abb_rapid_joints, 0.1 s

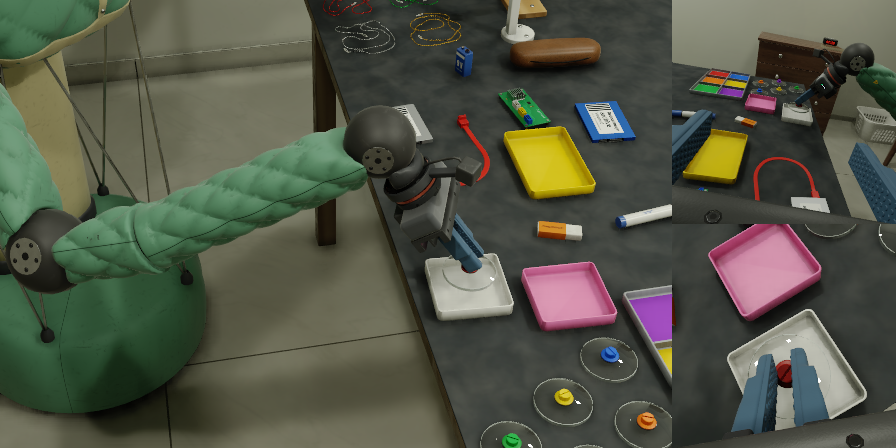R joints 49 14 -33 86 -146 82 8, 988 -54 65, 54 27 -80, 44 -90 0, 13. L joints 13 74 -14 127 -88 16 -17, 701 328 230, 71 -69 -11, -70 -71 -4, 110. Torso joints 566. Camera 1437 -912 966, -46 59 -66, 79 62 0
T_ROB_R: MoveAbsJ [49.3,14.4,-33.1,85.7,-146.4,82.5,8.3], vmax, fine, tool0;
T_ROB_R: g_MoveTo 12.8;
T_ROB_L: MoveAbsJ [13.4,73.7,-14.4,127.2,-88.5,15.8,-17.3], vmax, fine, tool0;
T_ROB_L: g_MoveTo 110.0;
Set_torso [566.3];

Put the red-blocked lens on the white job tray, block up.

T_ROB_R: MoveAbsJ [48.4,14.6,-33.4,85.2,-146.6,81.1,8.1], vmax, fine, tool0;
T_ROB_R: g_MoveTo 8.9;
